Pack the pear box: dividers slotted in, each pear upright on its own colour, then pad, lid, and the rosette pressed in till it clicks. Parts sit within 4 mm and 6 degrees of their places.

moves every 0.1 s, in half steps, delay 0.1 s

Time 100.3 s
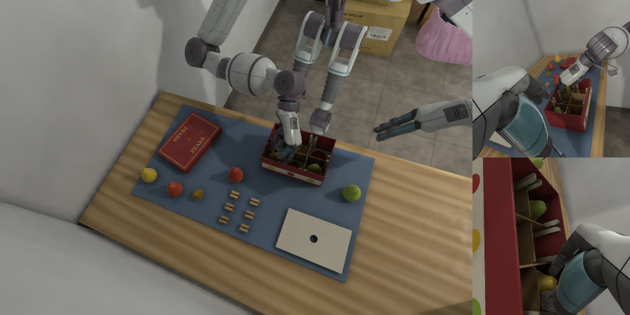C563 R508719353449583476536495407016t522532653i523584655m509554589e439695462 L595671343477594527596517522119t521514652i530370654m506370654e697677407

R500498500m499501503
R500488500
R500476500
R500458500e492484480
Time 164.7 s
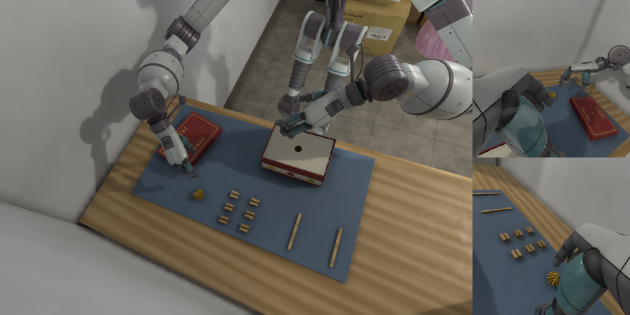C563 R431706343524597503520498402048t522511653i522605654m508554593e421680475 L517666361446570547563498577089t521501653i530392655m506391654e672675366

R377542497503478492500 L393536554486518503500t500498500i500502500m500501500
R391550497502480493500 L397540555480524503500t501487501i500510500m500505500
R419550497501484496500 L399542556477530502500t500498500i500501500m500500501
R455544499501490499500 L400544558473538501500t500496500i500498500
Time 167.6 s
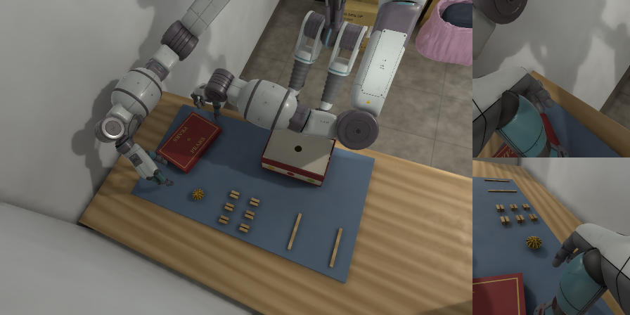C563 R404723342530595511539498408048t522511653i522605654m508554593e422674460 L442723410489599489569499428075t521490654i530394655m506394654e566682351

R501542501501500501500 L500542497
R503534503 L499534496500498500500
R506518506 L496520493
R508506511 L493506490
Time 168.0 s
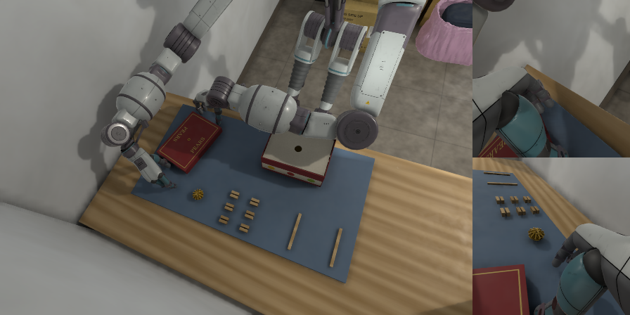C563 R404730343529595511539499408048t522511653i522605654m508554593e424676459 L442730409490599488570499428075t521490654i530394655m506394654e568685353

R508500511 L490498490
R507500510 L492500491
hold
Rt502499500 L499500496
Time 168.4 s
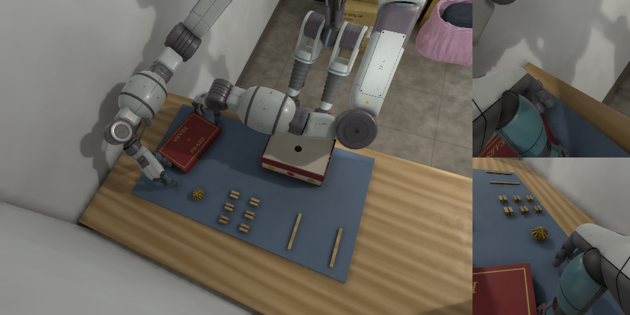C563 R406731345529595511539499408047t519512653i522605654m508554593e424678462 L441731407490599488570499429075t523490654i530394655m506394654e567684353

Rt503498500
Rt503497500 Lt497500499
Rt504497500
R501500501t504497500 L499498499m499500500
R501492501t505497500 L499490499t496501500
R501482501t505496500 L499478499
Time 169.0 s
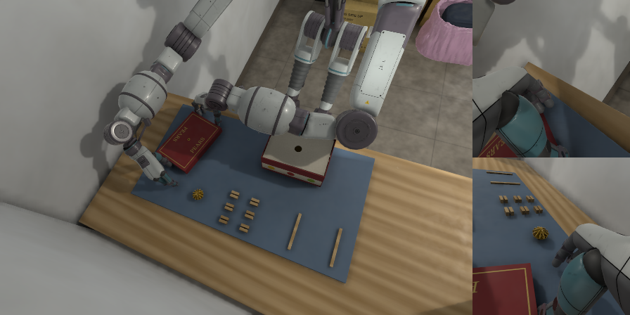C563 R406731345529595511539499408047t519512653i522605654m508554593e424678462 L441731407490599488570499429075t523489653i530394655m506394654e567684353

R500468503500502500500 L501466496499502501500
R501456504500506500500t506496500 L511454492500506500500
R511440503499512499500 L534440484500512500500
R523430503500520497500 L558428471499518499500t496501499
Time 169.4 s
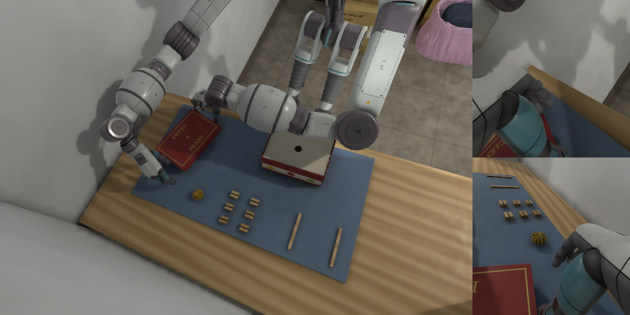C563 R406725345529595511538499407048t520511653i522605654m508554593e422676464 L442725407490599488569499427075t522490653i530394655m506394654e567682351

R537430503500526497500t506497501e485500551 L584430460499524499500
R548438504500530497500 L600436453499528499500t495501500
R556450507500532497500t507497501 L611448448499532499500
R561460508500534497500t507496500 L614456445500534497500
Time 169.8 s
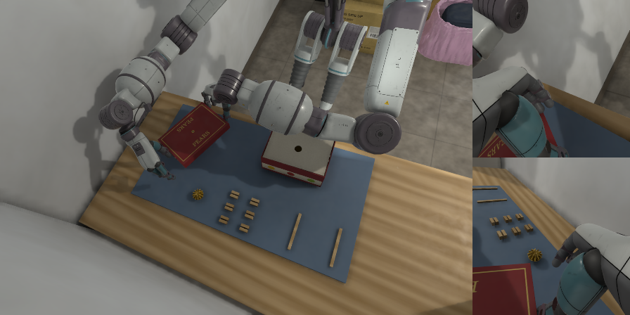C563 R412711345531595505523498403048t520511653i522605654m508554593e419676472 L457711400488599489557498418076t522490653i530394655m506394654e579674342

R562462509499536499500 L617462440499536496500
R563468514499538499500t508496500 L617466437499538496500
R566474519499540496500 L617472434499540496500e592452472
R570478521499542496500 L614474431499540496500t494501499
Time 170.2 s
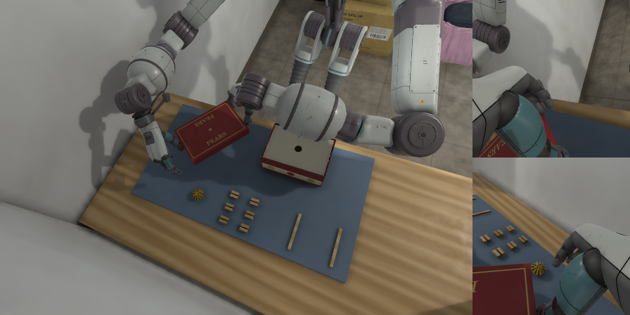C563 R423703346531595497498498400048t520511653i522605654m508554593e419679483 L481703389486599492535497406075t522490654i530394655m506394654e599666334

R575480522499542496500 L611476428499542496500m499500501
R580484525500542497500 L611480428499542496500
R583488528500542497500t508496500 L607484427499542496500
R587490527500542497500 L604486427499540496500e569458494
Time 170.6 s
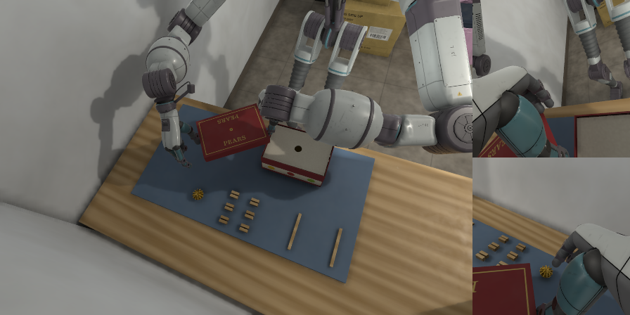C563 R437699351531594488470497405048t521511653i522605654m508554593e422684491 L505698375485599495507496400076t522490653i530394655m506394655e618658331

R590492527500540497500 L600488428499540496500t494501500e565458495
R594494525499540499500t508495500 L597490431497540497500e561462500
R599496524499538499500 L594492434497538497500t494501500m500500499e558466505
R604498521500536497500 L594494436499536496500m500500499
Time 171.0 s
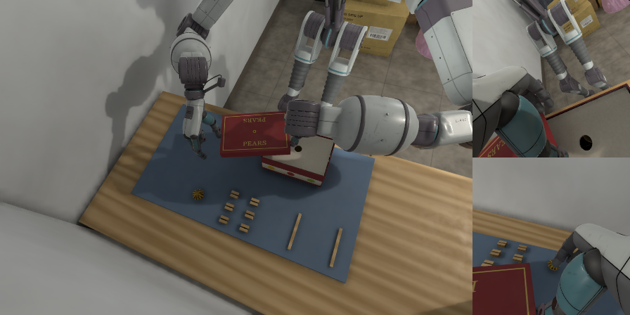C563 R454697356527594479445497417048t521511653i522605654m508554593e429693493 L526696361485599498479495402076t522490653i530394655m505394655e634650331

R607502519500534497500 L591498439499534496500
R609510514500530497500 L590506443499530496500t493500499
R605514510501526499500 L584512449497526497500
R598518506501524499500 L576516457497524497500
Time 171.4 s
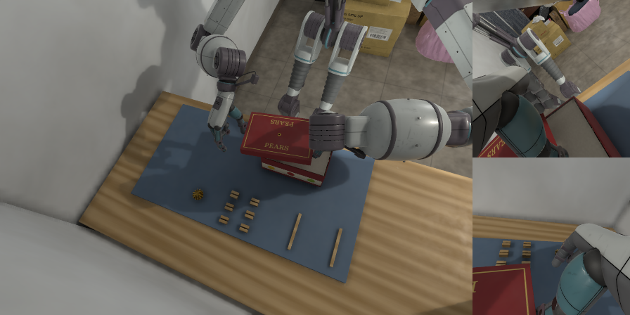C563 R474698360522593472428497431049t521510653i522606654m508554593e442703488 L546695348486599501458495409076t522490654i530394655m506395654e646644334

R571522504500518500500 L553520471499518499500e532484510
R542522501500510500500 L529520483499510499500
R520514500 L509514494499506499500
R507506499500504497500
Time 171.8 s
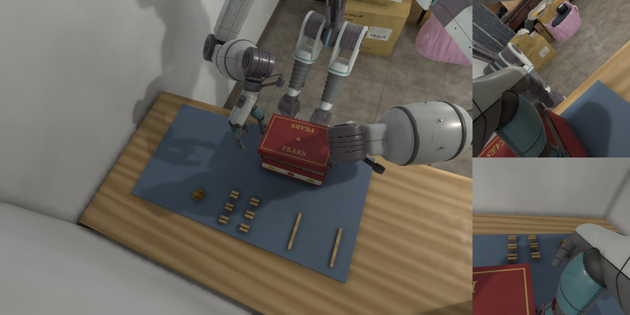C563 R487701361519593470420496440049t521510653i522605654m508554593e452710482 L558699341487599502448495415076t521490653i530394655m506394654e655641336

hold
hold
R504508496501500499500 L497508506503500500500
R502518493503498497500 L496516504504500499500
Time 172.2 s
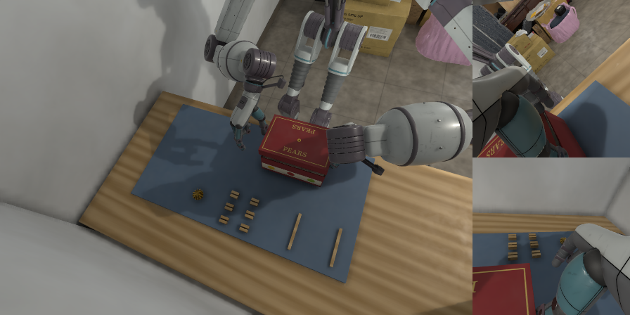C563 R488702361519593470420497441049t521510653i522605654m508554593e453711483 L558700341488599501447494415076t521490653i530394655m506394654e655641336

R502520493503500497500 L496518504
R502514493e500502497 L496514501
R506510492 L499510499
R507506490501502499500t509497500 L500508497501502501500
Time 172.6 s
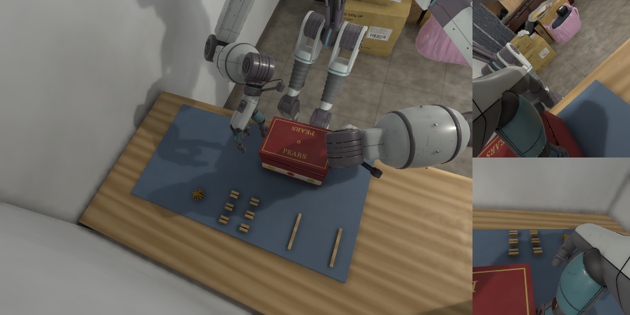C563 R488706360520594472421499439049t521510653i522605654m508554593e453711483 L558703341489599503448496415076t521490653i530394655m506394654e654643337

R509506492503502500500 L500510497504502501500
R507508493504502501500 L499516499507502502500
R506512494506502500500 L497520500507502502500
R504514496506502500500 L497522500506502503500
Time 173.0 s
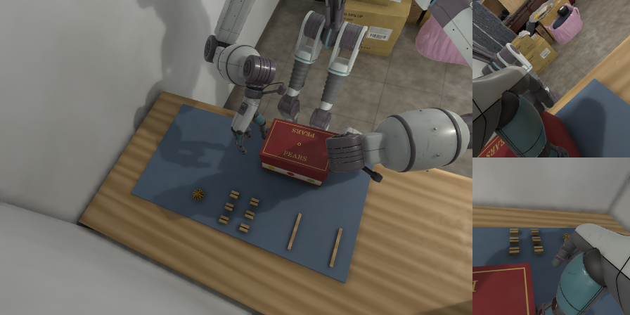C563 R488707359519594474421499439048t521511653i522605654m508554593e453711482 L559705340488599505448498414076t521490653i530394655m506394654e654644337

R504520496 L497526503504502501500
R504526499503502500500 L497528506t493499500m499500501
R504524499 L496524504501502501500
R504516499 L496516504
